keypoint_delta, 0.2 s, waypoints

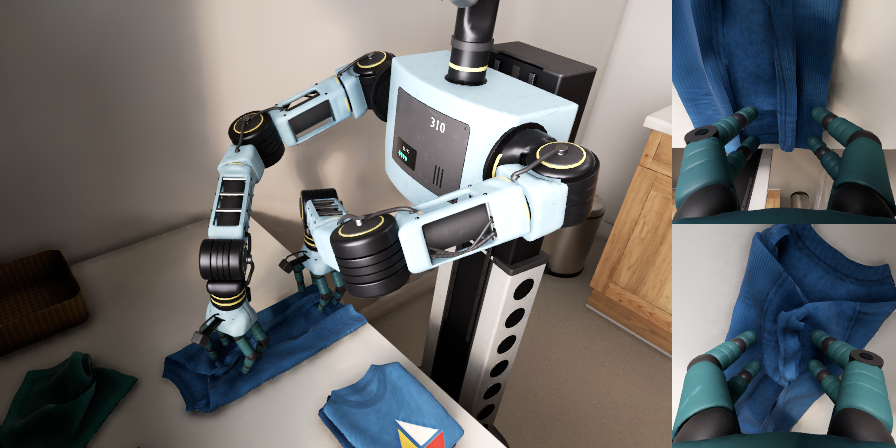R -167 726 636, 0 100 0, -90 0 44, 55, tips 18 -36 131, 19 35 131, -19 35 131, -19 -35 131. L -18 730 809, 0 100 0, -61 0 80, 55, tips 18 36 131, 19 -35 131, -19 -35 131, -19 35 131. Base. Camera 759, 1 56 83, 100 -3 0

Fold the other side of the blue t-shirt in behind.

R504501498505499497495499502t500497500i500503500m500503500r500497500 L502500496497501504503501497t500502500i500497500m500497500r500503500 B500500500
